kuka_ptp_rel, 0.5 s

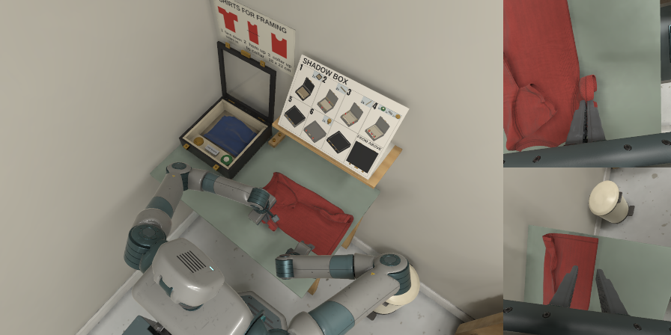R joints 77 23 -124 135 -156 94 37, 466 -103 100, 57 -2 -82, -82 3 -57, 38. L joints 50 34 -78 115 50 -91 -16, 496 134 48, 10 0 -100, -99 3 -10, 3. Torso joints 824. Base. Camera 61 -284 1565, 35 36 -87, 61 -79 -9

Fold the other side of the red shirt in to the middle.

L: PTP_REL {A1 3.08, A2 -0.27, A3 1.68, A4 0.03, A5 1.11, A6 -1.40, A7 -0.65}
L: GRIP(0.9)
